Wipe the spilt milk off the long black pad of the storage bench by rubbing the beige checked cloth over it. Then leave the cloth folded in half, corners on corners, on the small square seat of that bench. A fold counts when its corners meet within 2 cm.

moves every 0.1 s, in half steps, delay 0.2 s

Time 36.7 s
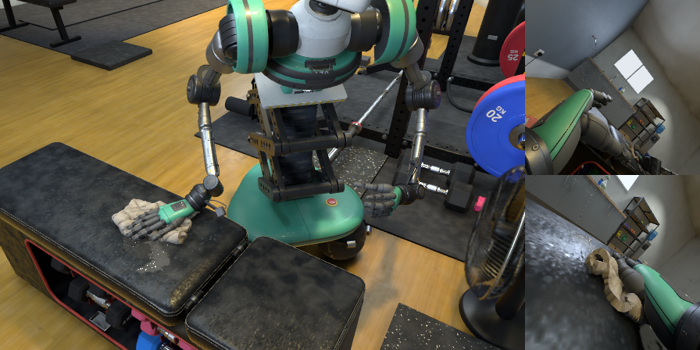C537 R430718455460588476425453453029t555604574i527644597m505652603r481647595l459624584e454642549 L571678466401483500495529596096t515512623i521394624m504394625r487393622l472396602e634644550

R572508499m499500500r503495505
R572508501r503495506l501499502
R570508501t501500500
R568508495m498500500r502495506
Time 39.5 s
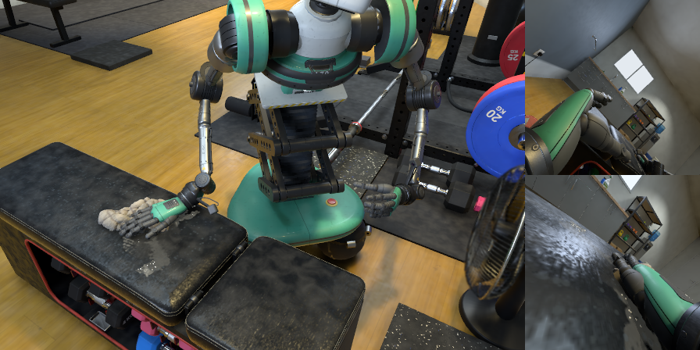C537 R421719461461589477426455451030t556604574i527645593m504653602r483645597l459623585e455638554 L571678466401483500495529596096t515512623i521394624m504394625r487393622l472396602e634644550

Ri500500501m501500500l501498502
Ri500500502r494497504
Ri500499503
Ri500498504
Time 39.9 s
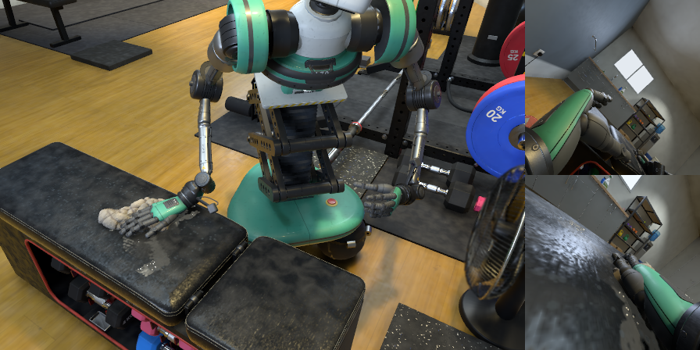C537 R421719461461589477426455451030t556604574i527644594m504653602r482645597l459623585e455638554 L571678466401483500495529596096t515512623i521394624m504394625r487393622l472396602e634644550

Rl502499501
Ri500499502r495496503
Rr495497503
Rm499500500r495496504
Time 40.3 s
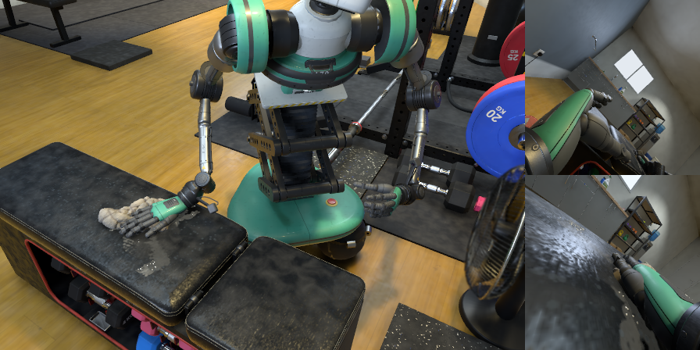C537 R421719462461589477426454451029t556604574i527643597m505653602r482645597l460622585e455638554 L571678466401483500495529596096t515512623i521394624m504394625r487393622l472396602e634644550

Rr495496504l502500501
hold
hold
hold
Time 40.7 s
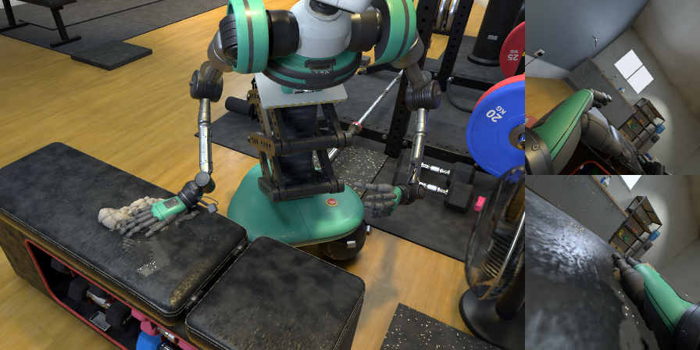C537 R421719462461589477426454451029t556604574i527643597m504653602r482645597l460623585e455638554 L571678466401483500495529596096t515512623i521394624m504394625r487393622l472396602e634644550

Rl502499501
Rr496495504
Rt496501500i499500500
hold
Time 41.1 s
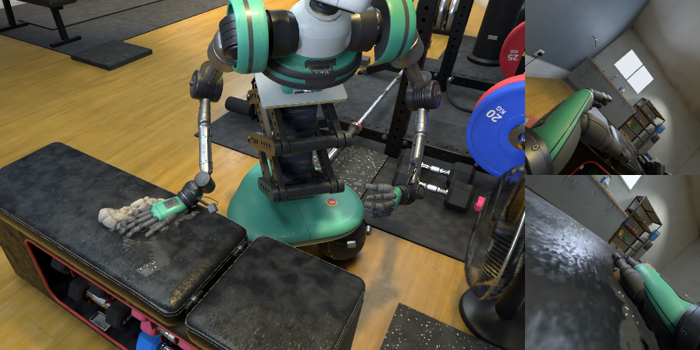C537 R421719462461589477426454451029t556604574i527643597m504653602r482645597l460623585e455638554 L571678466401483500495529596096t515512623i521394624m504394625r487393622l472396602e634644550

hold
hold
Ri501500500
Rt499500501
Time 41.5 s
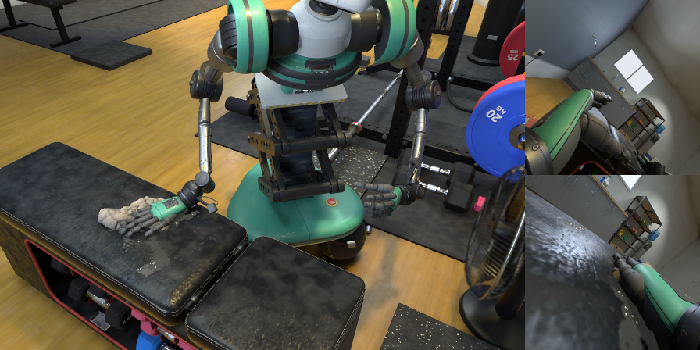C537 R421719462461589477426455451029t553604574i526643597m504653602r482644597l460623585e455638554 L571678466401483500495529596096t515512623i521394624m504394625r487393622l472396602e634644550

Rt498500501m500501500
Rr496496505
Rt496501500l501499502
Ri499500500
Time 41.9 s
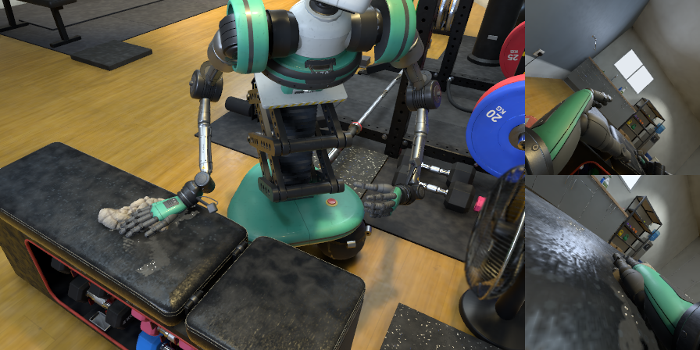C537 R421719462461589477426455451030t554604574i527643597m504654601r482644597l460623585e455638554 L571678466401483500495529596096t515512623i521394624m504394625r487393622l472396602e634644550

Rm500499500r496496504
Rm500500499
Rm500499501l501500500
Rl500500499
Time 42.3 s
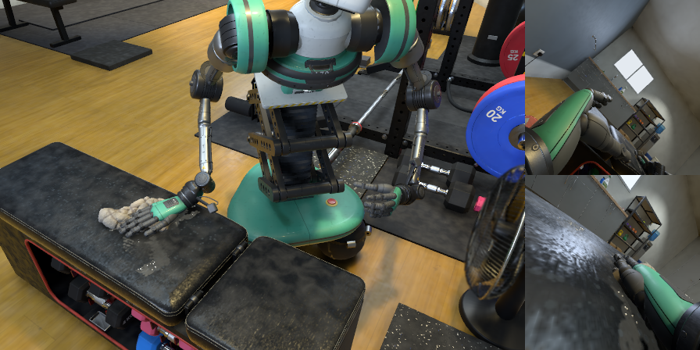C537 R421719462461589477426454451029t552605574i527644597m504654602r482645598l461623586e455638554 L571678466401483500495529596096t515512623i521394624m504394625r487393622l472396602e634644550

Rm500499501
Rl500499500
Rt498500501l500500501
hold
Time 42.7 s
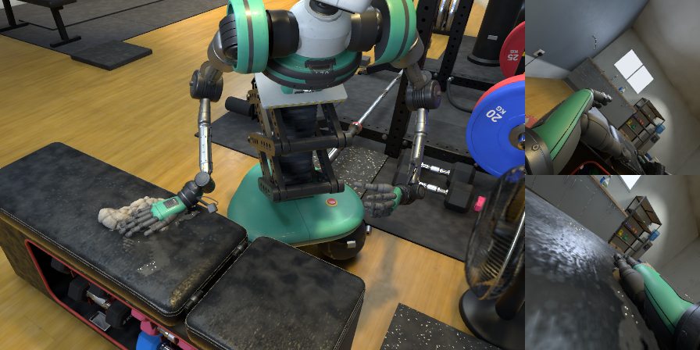C537 R421719462461589477426454451029t552605574i527644597m504653602r482645597l460623585e455638554 L571678466401483500495529596096t515512623i521394624m504394625r487393622l472396602e634644550

hold
hold
hold
hold
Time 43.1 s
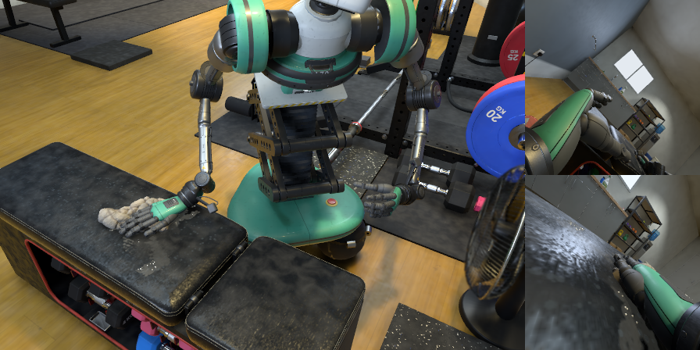C537 R421719462461589477426454451029t551605574i527644597m504653602r482645597l460623585e455638554 L571678466401483500495529596096t515512623i521394624m504394625r487393622l472396602e634644550

Rl500499500
Rl500500499
Ri500499501l500500499
Rl501499500
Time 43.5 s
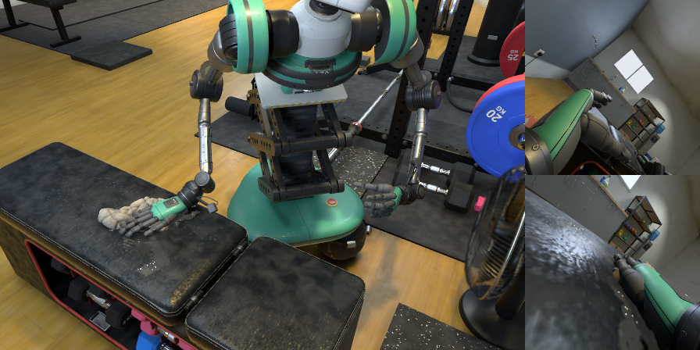C537 R421719462461589477426454451029t551605574i527644597m504653602r482645597l460622586e455638554 L571678466401483500495529596096t515512623i521394624m504394625r487393622l472396602e634644550

Rl501499499
hold
Rl500501496
Rl500502496
